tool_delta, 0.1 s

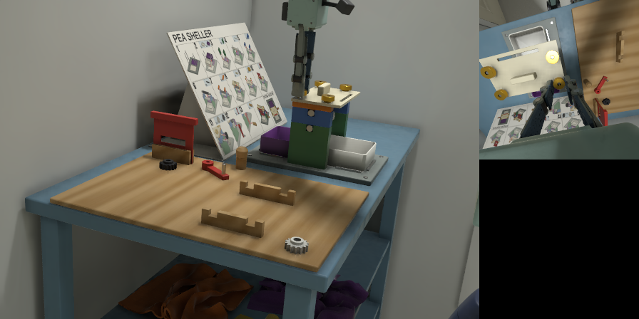R 143 219 1210, 0 100 1, -37 1 -93, 27. Base. Camera 1262, 2 31 95, 100 -6 0

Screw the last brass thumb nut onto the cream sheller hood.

R500500500501500538473 B500500500
